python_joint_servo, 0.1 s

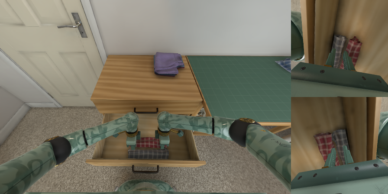R joints 58 22 -94 83 93 -88 1, 356 -97 601, -29 0 -96, -96 1 29, 24. L joints 44 17 -73 82 85 -106 2, 351 72 601, -29 0 -96, 96 -1 -29, 24. Torso joints 254. Base. Head 0 52. Camera 177 0 1282, 62 0 -78, 0 -100 0
right.servo_j([1.018, 0.392, -1.637, 1.456, 1.616, -1.537, 0.024])
right.gripper.move(0.024)
left.servo_j([0.763, 0.304, -1.266, 1.435, 1.478, -1.842, 0.043])
left.gripper.move(0.024)
torso.move(0.254)
base.move(0.000, 0.000, 0.000)
head.move(0.002, 0.901)

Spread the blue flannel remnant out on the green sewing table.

right.servo_j([1.036, 0.414, -1.642, 1.521, 1.591, -1.546, 0.074])
left.servo_j([0.773, 0.324, -1.270, 1.493, 1.476, -1.862, 0.086])
head.move(0.002, 0.902)
